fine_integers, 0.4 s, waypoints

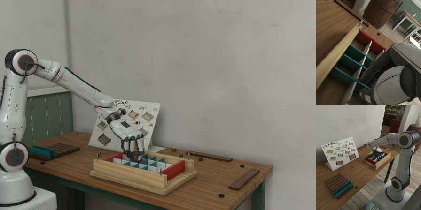R 494 -266 66, 1 -9 -100, -4 -100 9, 0, tips 22 55 176, 34 76 178, 9 77 178, -15 61 80, -31 59 72. Base. Camera -674 -1200 558, 81 56 -16, 56 -83 -2
49352,-26589,6609,30549,-570,124,25,2163,5510,17627,3409,7644,17828,931,7686,17768,-1465,6057,7953,-3125,5947,7232,0,0,0

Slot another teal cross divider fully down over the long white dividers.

49346,-26587,6537,30554,-573,118,774,2158,5087,17634,3405,8234,17821,932,8231,17765,-1482,6079,8127,-3042,5792,7383,0,13,2
